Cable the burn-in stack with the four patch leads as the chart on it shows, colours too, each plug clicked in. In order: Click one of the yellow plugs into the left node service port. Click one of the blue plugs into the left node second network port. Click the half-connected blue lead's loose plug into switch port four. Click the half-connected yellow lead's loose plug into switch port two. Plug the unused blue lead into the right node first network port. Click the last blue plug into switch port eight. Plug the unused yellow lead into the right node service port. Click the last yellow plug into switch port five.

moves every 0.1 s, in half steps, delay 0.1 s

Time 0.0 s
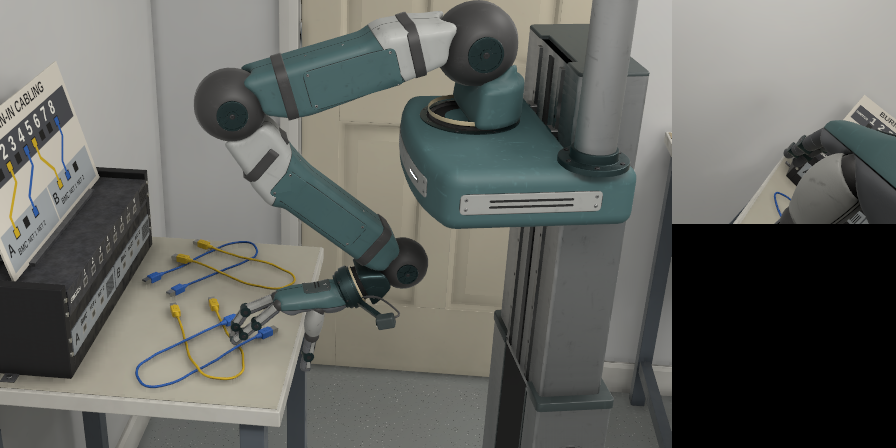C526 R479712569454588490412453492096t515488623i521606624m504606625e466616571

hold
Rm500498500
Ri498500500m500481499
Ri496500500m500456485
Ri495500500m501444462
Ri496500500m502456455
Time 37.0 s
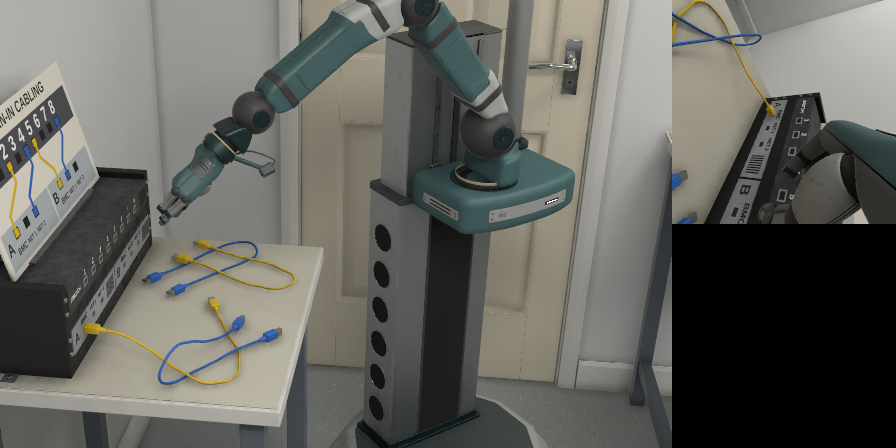C526 R429698655447581525457500410012t515528624i515566625m506544574e536612704

B539500477
B543500473
B547500469
R501500502 B552500465
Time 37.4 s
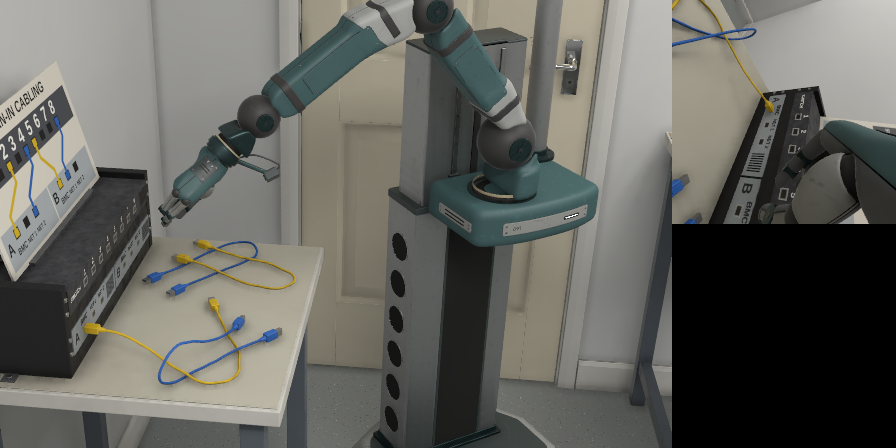C526 R430698654449581529450500413012t515528624i515566625m506544574e541612692

B555500460
R498500501 B558500455
R498500501 B560499451
B562499448
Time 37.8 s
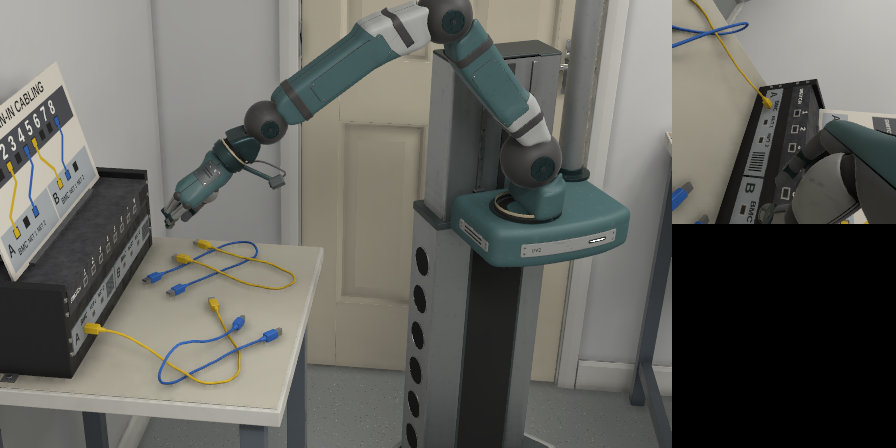C526 R433698651453581536439500421012t515528624i515566625m506544574e548612675

B566498445
R500500500500500500500 B568498443
B570497441
B571497439
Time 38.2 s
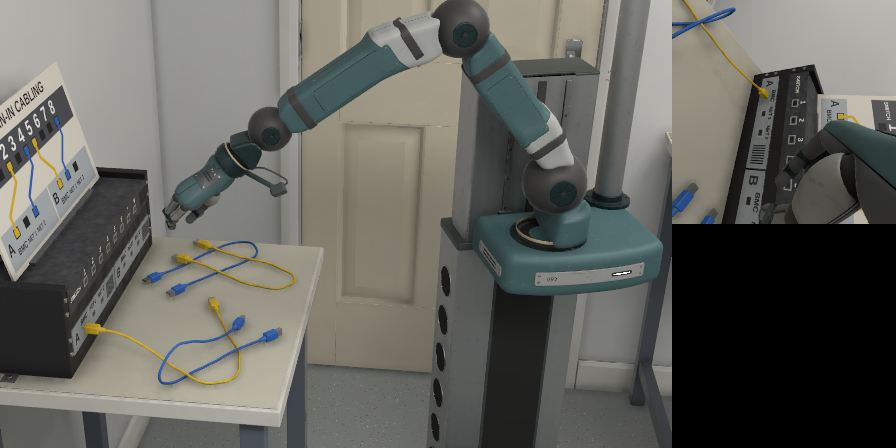C526 R435698649460581543427500432012t515528624i515566625m506544574e552612655

B573497439
B574496439
B574496438
B574496439
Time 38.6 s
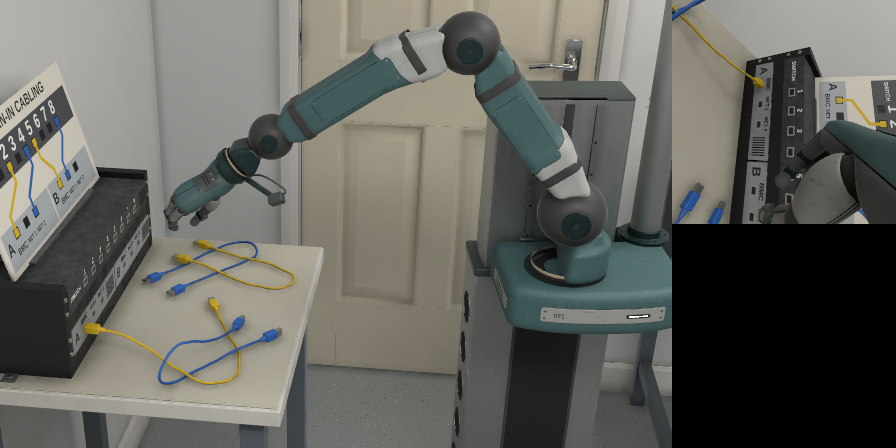C526 R436698647467581549417500445012t515528624i515566625m506544574e553611632

B574496441
Ri501500500 B574496440
B573496441
Ri500499500 B572496441
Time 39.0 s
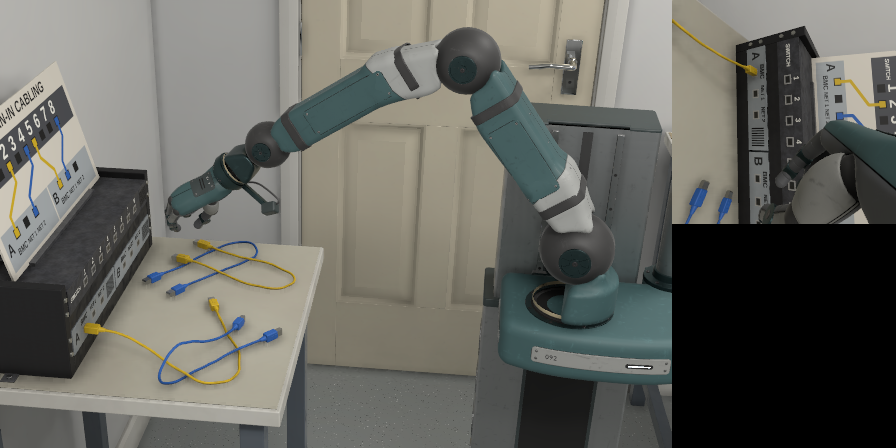C526 R438698645478581555407500463012t515528624i515566625m506544574e549611608

Ri499500500 B570496443
B568496445
B566496447
B564496449
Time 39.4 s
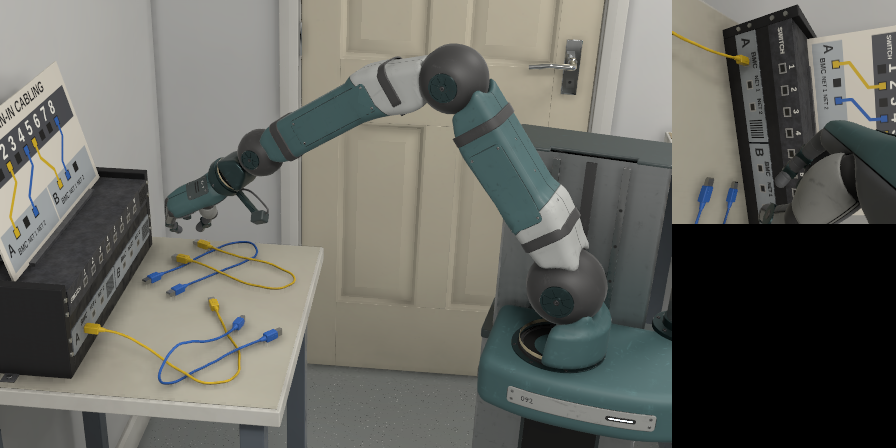C526 R439698643488581558402500480012t515528624i515566625m506544574e542612587

B561497452
B559497454
B555497456
R500500500 B551497459
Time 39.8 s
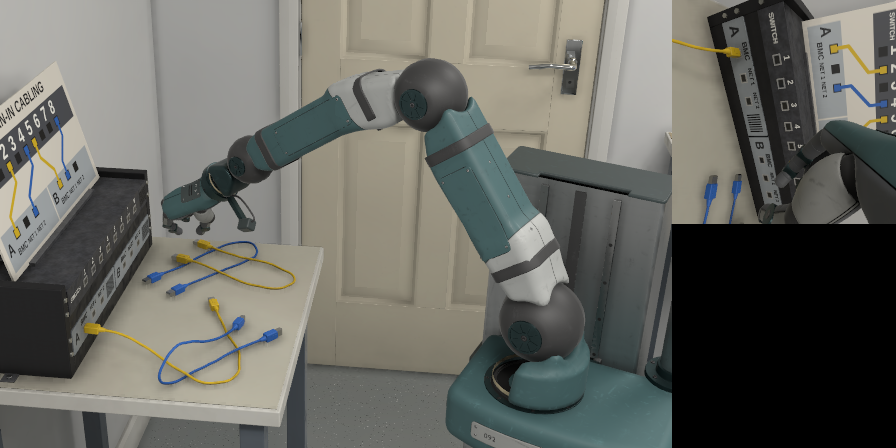C526 R439698641497581559400500496012t515528624i515566625m506544574e532612570

B548498463
B544498466
B540498468
B535498472
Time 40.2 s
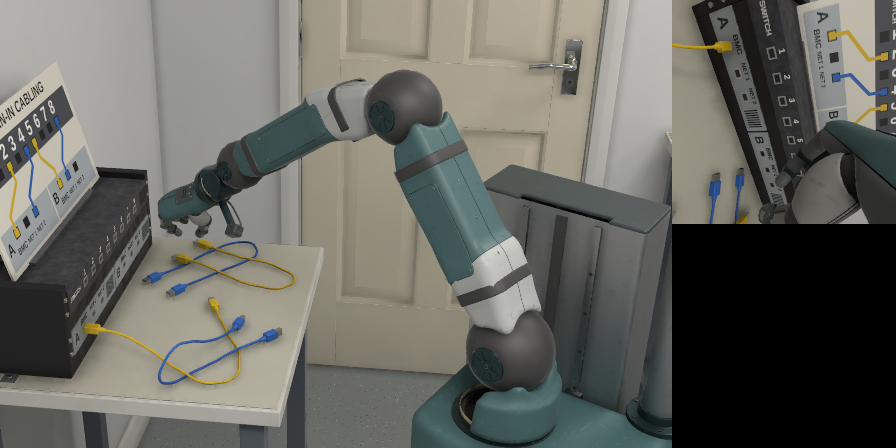C526 R439698639505581559400500508012t515528624i515566625m506544574e523611557

B531499477
R499500498 B527499482
B522499484
B517499488
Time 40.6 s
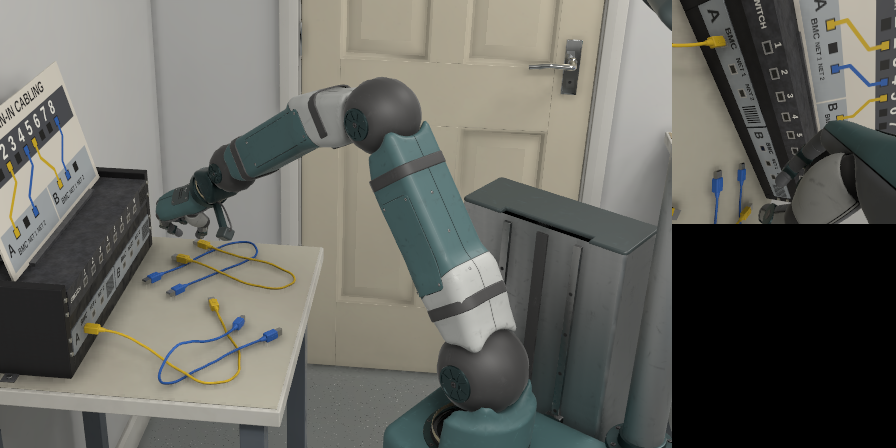C526 R439698638509581558401500516012t515528624i515566625m506544574e516611550

B512499492
B507499495
hold
hold
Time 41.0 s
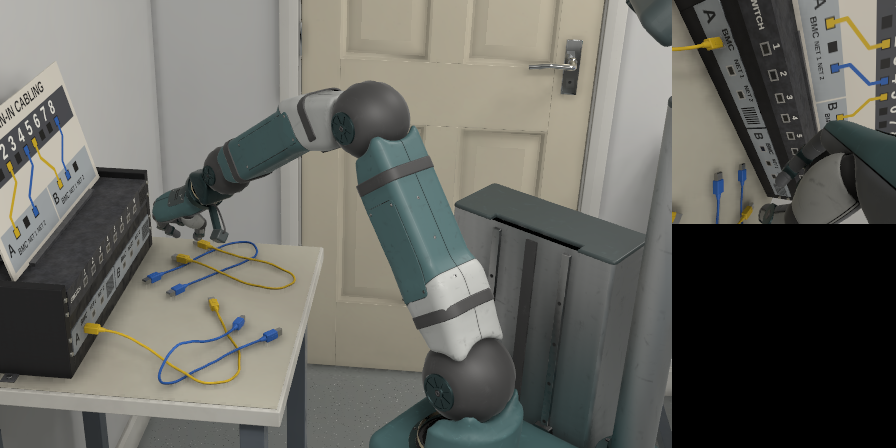C526 R438698637511581558402500519012t515528624i515566625m506544574e512611546

hold
hold
hold
hold
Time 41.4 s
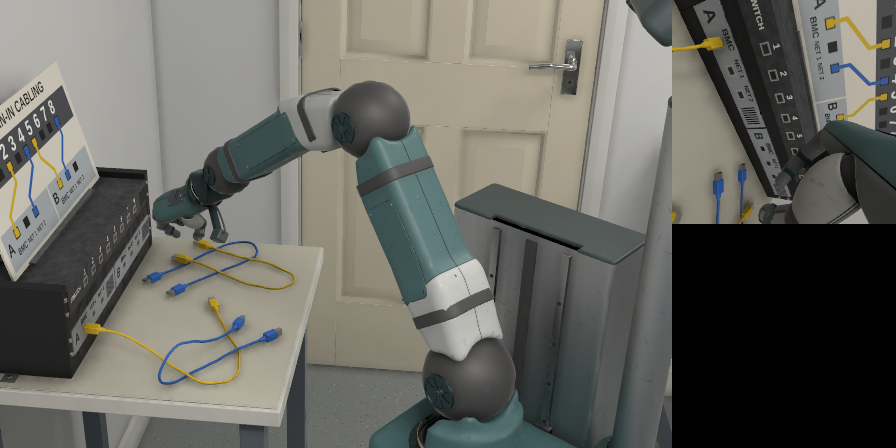C526 R438698637511581558402500519012t515528624i515566625m506544574e512611546

hold
hold
R523524481 B500500500
R550550463500502500500
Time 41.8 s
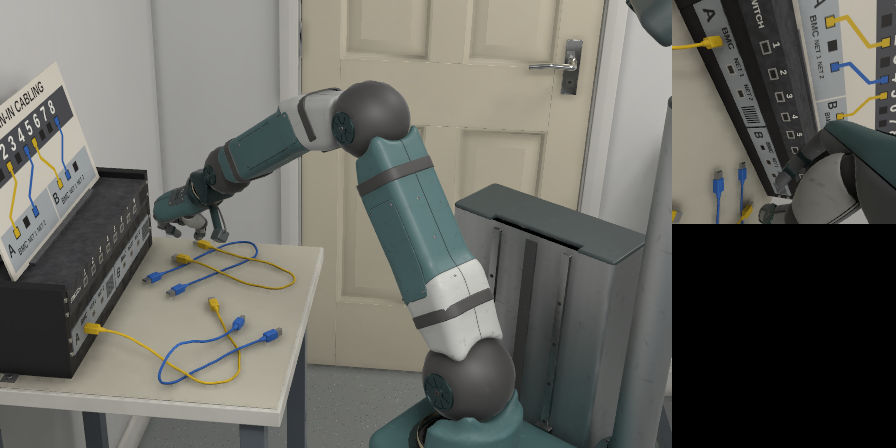C526 R438698638511581558402500519012t515528624i515566625m506544574e513611547

R559558455500504500500
R557558456
R554560459500502500500
R553560460500504500500
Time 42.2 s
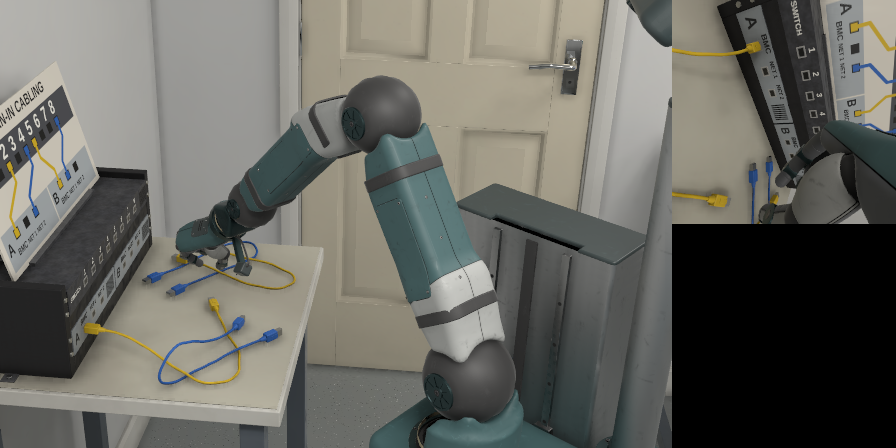C526 R448708630512581558402499521012t515528624i515566625m506544574e516609544

R540560470
R525560483
R511556491
R505546496
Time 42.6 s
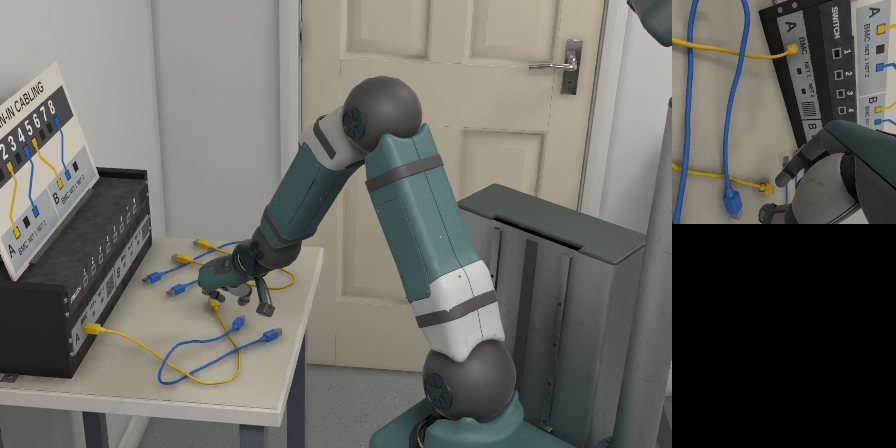C526 R458723622513581558403499522012t515528624i515566625m506544574e515610546

R502526499
hold
hold
hold
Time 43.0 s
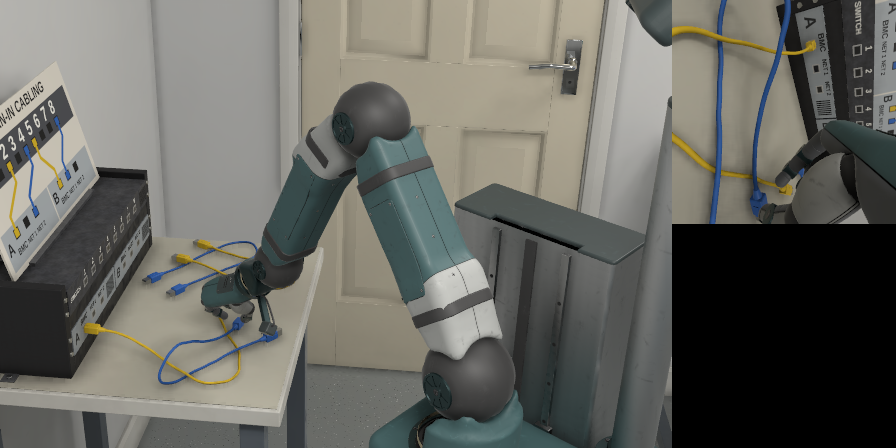C526 R459729622513581558403500522012t515528624i515566625m506544574e513613549

R499502511490510503500
R499506521481518505500
R499512524479520506500
R500516523482520507500
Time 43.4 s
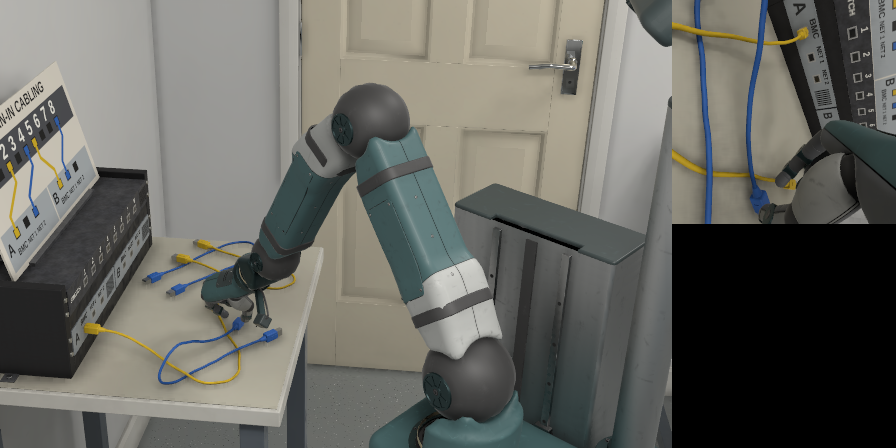C526 R459730624515585551404499529012t515528624i515566625m506544574e513613550

R501520517488514504500
R503522510
R502514506
hold
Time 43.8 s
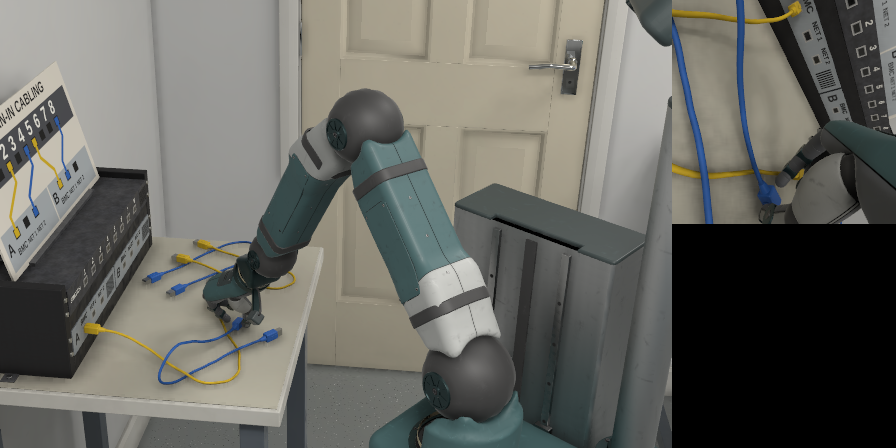C526 R459735627517590541408500538012t515528624i515566625m506544574e511617554

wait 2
Rt500504500i500495500
hold
Rt500504500
Rt500504500i501495500
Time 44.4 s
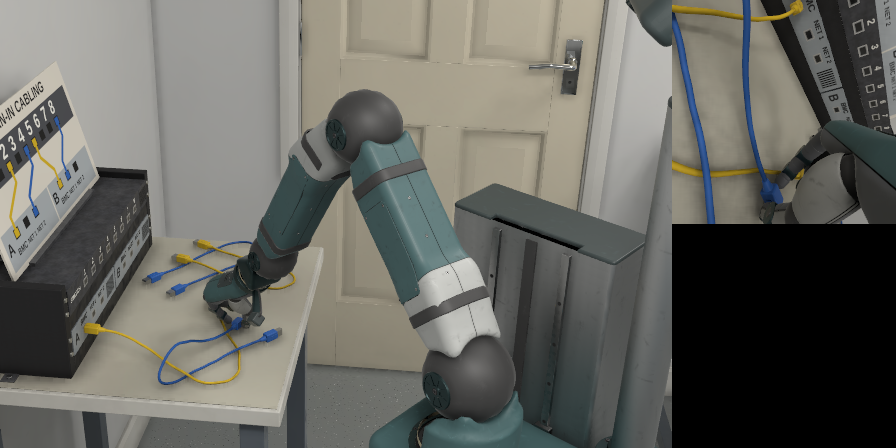C526 R459735628517590541408500538009t515530624i515564625m506544574e511617555

Rt500504500i501495500
Ri501495500
Rt500501500i500498500
Rt500504499i500495498m500500499
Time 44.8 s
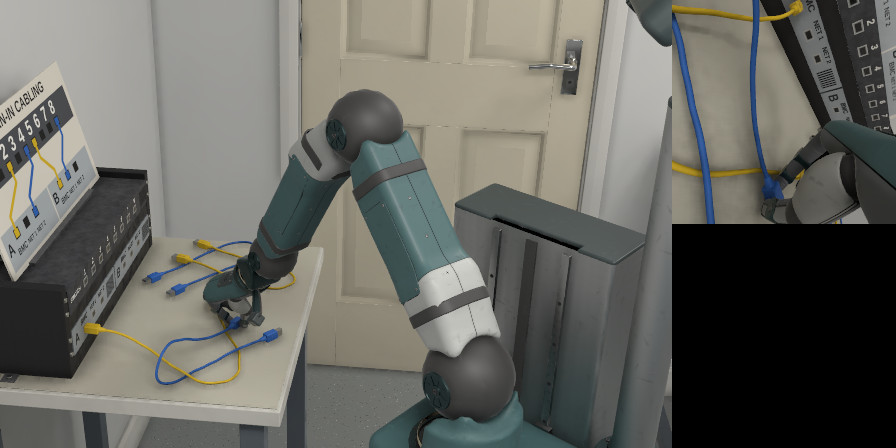C526 R459735628517589541408500538003t515533625i516559626m506544574e511617555

Rt501508497i501491496m501500497
Rt501510496i502490496
Rm500500497
Rt501511497m500500497
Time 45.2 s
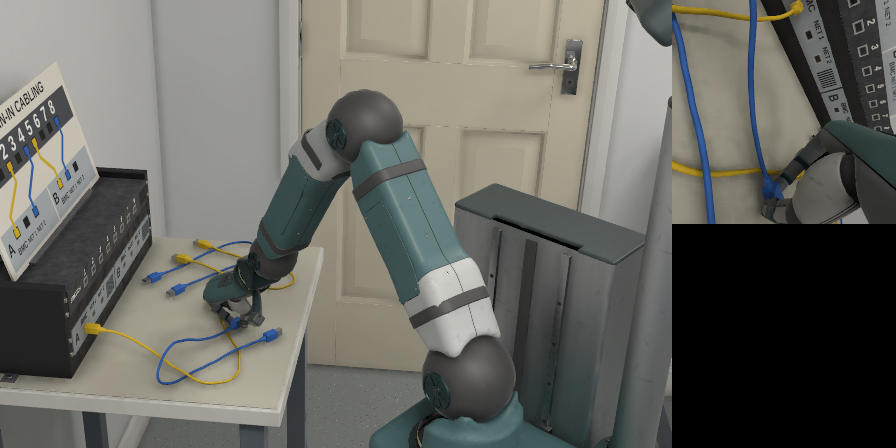C526 R459735628517590541408500538002t515534624i516557625m506544572e511617555

Rt501507498i501494498m500500497
Rm500500497
Rm500500497
Rm500500497
hold
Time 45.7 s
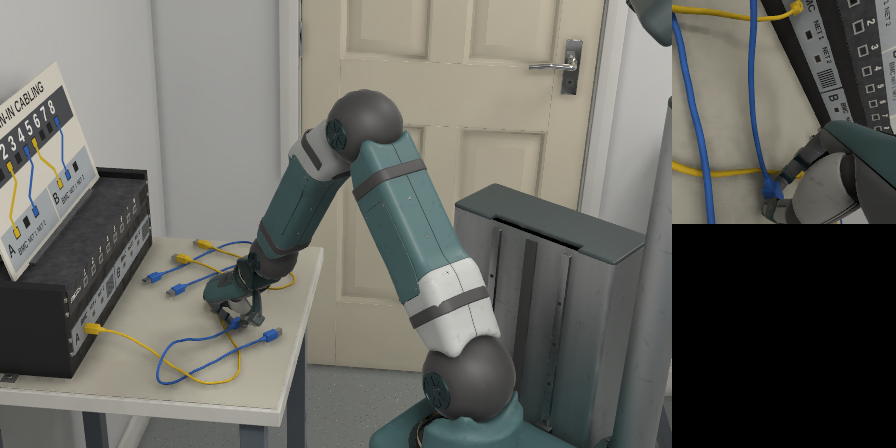C526 R459735628517589541408500538002t515534624i517557625m506544567e511617555

Rm500500497
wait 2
R497480503488500492500
R491462505478496482500
R480468503478490479500t501508498i500492498m500501499
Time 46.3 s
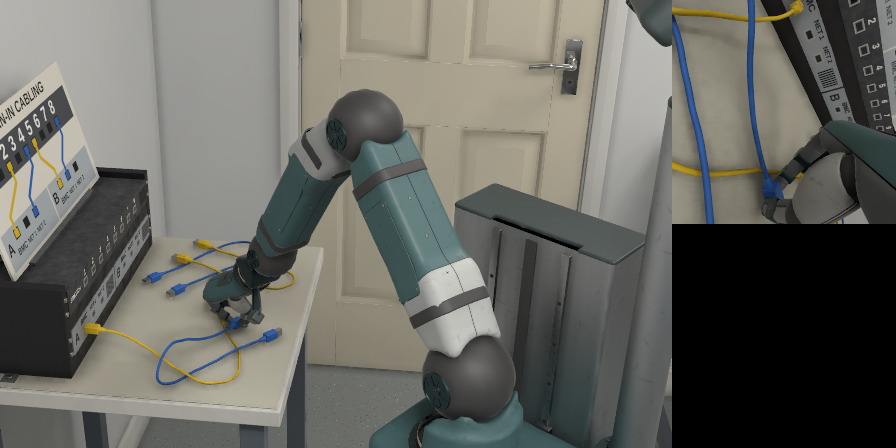C526 R459734628519590538408503538002t515534624i517558625m506544564e511616554

R470486501481486477500
R466498502482484478500t501505499i500495499
R464498500482484478500t501504499m500499501
R466500499482484478500m500499503
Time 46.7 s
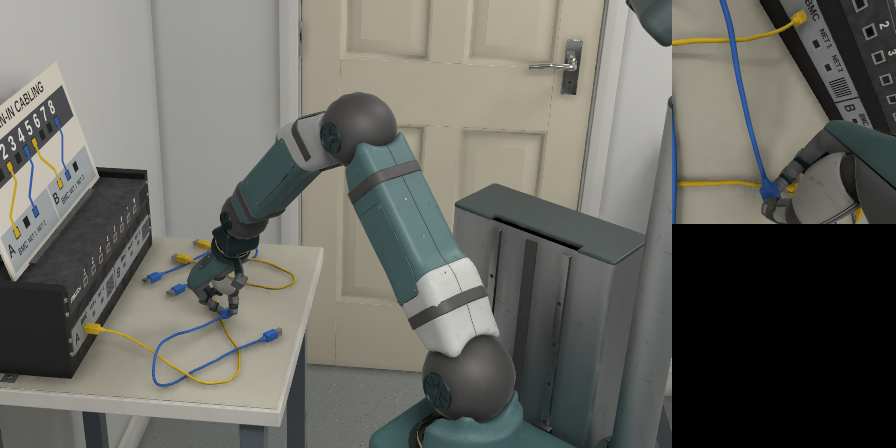C526 R455730628530591528407522529002t515534624i516558626m507545563e508619555

R464500500482482478500i501495498
R464500500481482479500
R466500499481482479500
R467500501481482479500
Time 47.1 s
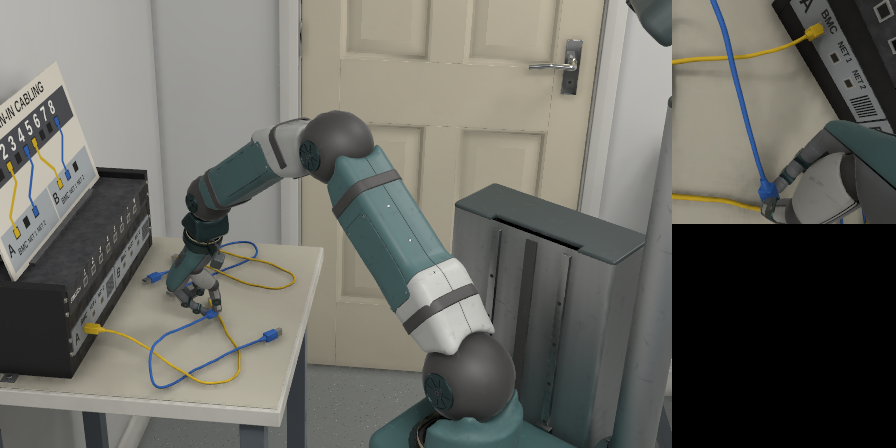C526 R447729628543588520410542511002t516534624i516558625m507544566e501627560

R466500502481482479500
R464502500481484479500
R469504499481484482500
R480514501482488484500
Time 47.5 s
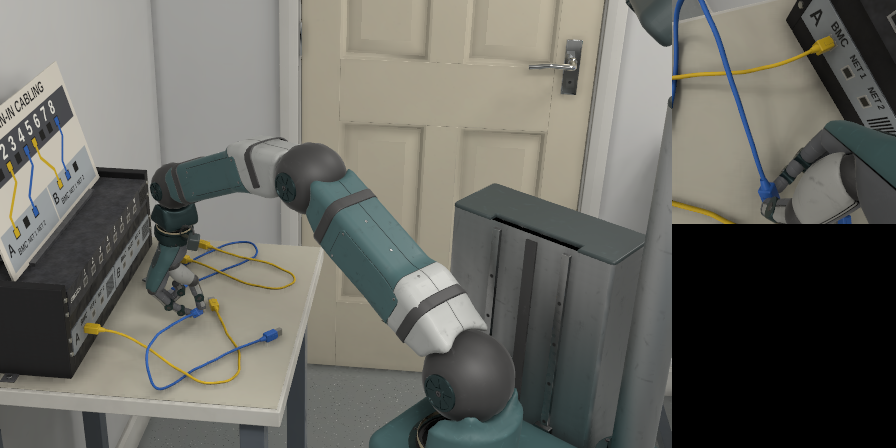C526 R440729627555583514418556492002t516534624i516558625m507544566e492642565

R488522502484494487500t500506498i501494498
R496518501491498492500t500508498i501493498m500500499
Rt500505499i501496499
Rm499500500
